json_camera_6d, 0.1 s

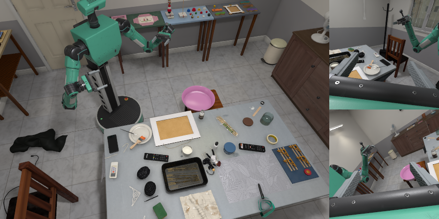R -432 -213 1379, 82 -41 39, 49 86 -13, 110. L -48 -565 1699, -44 76 -48, -89 -30 35, 110. Base. Camera 1545, -1 -61 -80
{"right": {"position": [-0.432, -0.213, 1.379], "rotation": [0.284, -0.299, -0.911, 0.490, 0.862, -0.130], "gripper": 0.110}, "left": {"position": [-0.048, -0.565, 1.699], "rotation": [-0.117, -0.582, -0.804, -0.888, -0.301, 0.348], "gripper": 0.110}, "base": [0.000, 0.000, 0.000]}

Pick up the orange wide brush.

{"right": {"position": [-0.432, -0.213, 1.379], "rotation": [0.283, -0.299, -0.911, 0.491, 0.862, -0.130], "gripper": 0.110}, "left": {"position": [-0.048, -0.565, 1.699], "rotation": [-0.118, -0.583, -0.804, -0.888, -0.300, 0.348], "gripper": 0.110}, "base": [0.060, 0.025, -0.014]}
